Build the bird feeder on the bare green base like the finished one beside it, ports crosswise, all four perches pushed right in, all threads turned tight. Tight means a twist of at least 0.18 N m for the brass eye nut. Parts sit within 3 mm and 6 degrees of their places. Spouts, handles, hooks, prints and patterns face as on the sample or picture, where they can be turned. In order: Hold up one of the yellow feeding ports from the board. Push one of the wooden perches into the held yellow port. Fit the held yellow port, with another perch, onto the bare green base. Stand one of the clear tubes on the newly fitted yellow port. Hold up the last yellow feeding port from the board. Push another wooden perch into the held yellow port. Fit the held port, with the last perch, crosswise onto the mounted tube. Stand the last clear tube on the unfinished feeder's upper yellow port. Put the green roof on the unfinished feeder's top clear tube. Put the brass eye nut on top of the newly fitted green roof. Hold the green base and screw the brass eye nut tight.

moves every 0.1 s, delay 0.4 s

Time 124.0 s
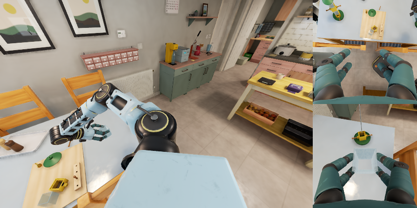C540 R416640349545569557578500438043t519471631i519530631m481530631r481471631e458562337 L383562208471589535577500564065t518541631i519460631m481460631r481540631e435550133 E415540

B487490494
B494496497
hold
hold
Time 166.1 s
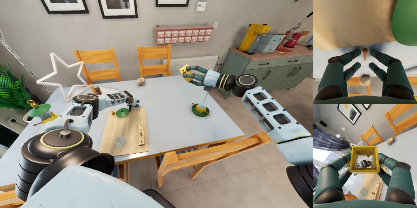C545 R541564366424514563552571547051t519466631i519533631m481533631r481466631e589566255 L451663415504585553400500507018t518518631i519484631m481482631r481518631e428578323 E534545

Li500496501
R500496499 L501500499499500500500t501514501i500482501m500488500r500513500
R500489499 L501492500498500501500t501519500i500476500m500485500r500515500
R500480499 L500480502496500501500t501521500i500475500
R500474498 L500464504495500501500i500486499
R500471496 L501453504493500500500t499500500i500500499
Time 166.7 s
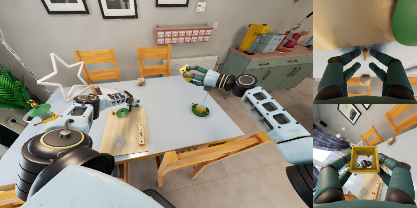C545 R541564366424514563552571547051t519466631i519533631m481533631r481466631e588566256 L451663415504585553400500507021t518519631i519482630m481480631r481520631e428578323 E534545

R501472496 L501448504492500500500t499495500i500506500e499479507
R501477497 L501452504492500500500e502480506
L501460503494500501500
L501472502496500501500
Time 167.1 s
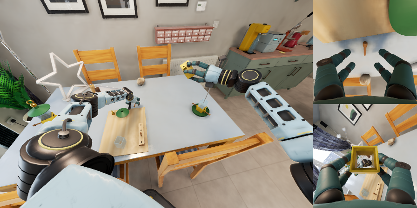C545 R541557366424514563552571547051t519466631i519533631m481533631r481466631e589562255 L451655416503588548400500507062t519539631i519460630m481468631r481532631e426574323 E534545

hold
L500492499499500500500
R500499497
hold
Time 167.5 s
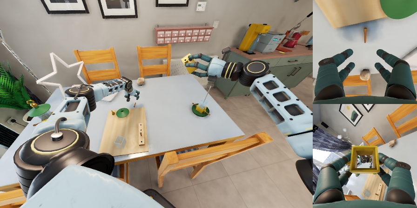C545 R541551366424514563552571547051t519466631i519533631m481533631r481466631e589559256 L452641417503591541400500507051t518534631i519466631m481467631r481533631e426568325 E534545

L500499498
hold
hold
hold
